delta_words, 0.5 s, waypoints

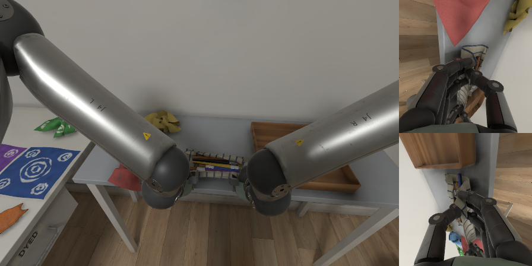R 132 497 365, 0 72 70, -12 69 -71, 0, tips 0 -7 146, 23 -6 144, 0 8 149, -23 -4 145. L -44 493 373, 12 72 68, 1 -69 72, 0, tips 0 8 145, 23 4 144, 0 -7 149, -23 3 145. Base. Camera 549, 0 65 76, 100 0 0

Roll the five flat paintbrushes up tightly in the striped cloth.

R up 20 away 25 tipnear 2 open 1t500515492i500500500m500486495r500497499 L right 5 up 25 away 25 tipnear 2 tipleft 1t500487494i500500501m500514494r500502499 B500500500
